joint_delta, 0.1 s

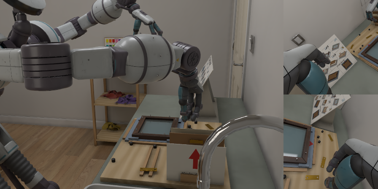R joints 126 36 -98 86 104 -60 -16, 808 -66 166, -8 -14 -99, 44 88 -16, 14, tips 21 40 153, 30 75 155, 6 75 154. L joints 83 95 -27 119 98 -75 14, 553 474 371, 0 0 -100, -97 25 0, 119, tips 21 14 152, 30 -130 154, 6 -130 154. Torso joints 418. Base. Camera 855 -1153 574, -19 94 -29, 98 19 -2

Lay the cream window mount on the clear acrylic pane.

R466520547461561474332499t501501499i500500500m500500500 L498501497501498503500500t500500500i500500500m500500500 T502 B500500500
